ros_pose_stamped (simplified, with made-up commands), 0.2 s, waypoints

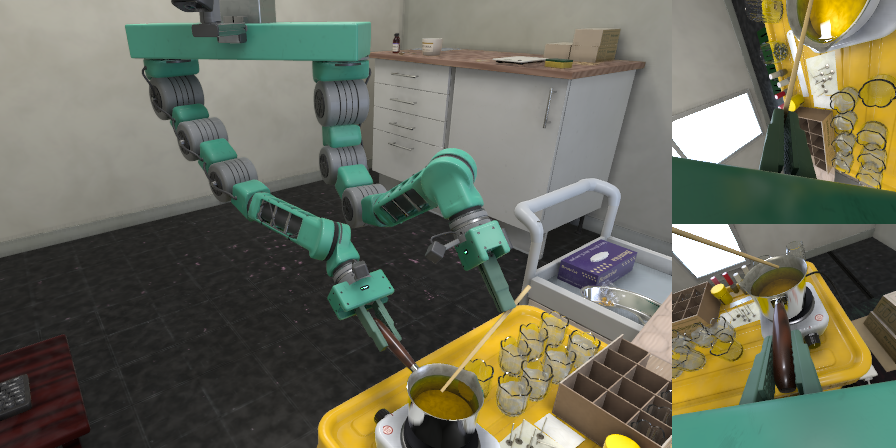R 524 448 139, 61 62 -50, 71 -70 0, 19. L 530 628 245, 51 46 -73, -76 -16 -63, 4. Base. Camera 1163 505 677, -88 -22 -42, -23 97 -1
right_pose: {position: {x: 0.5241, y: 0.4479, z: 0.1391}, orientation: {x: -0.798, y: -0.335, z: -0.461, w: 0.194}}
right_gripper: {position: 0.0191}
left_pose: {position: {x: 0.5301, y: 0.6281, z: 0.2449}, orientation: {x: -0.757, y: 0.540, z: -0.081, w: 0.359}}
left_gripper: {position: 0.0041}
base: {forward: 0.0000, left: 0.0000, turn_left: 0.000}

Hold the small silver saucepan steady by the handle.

right_pose: {position: {x: 0.5240, y: 0.4479, z: 0.1388}, orientation: {x: -0.798, y: -0.335, z: -0.461, w: 0.194}}
right_gripper: {position: 0.0000}
left_pose: {position: {x: 0.5364, y: 0.6202, z: 0.2228}, orientation: {x: -0.755, y: 0.540, z: -0.079, w: 0.362}}
left_gripper: {position: 0.0000}
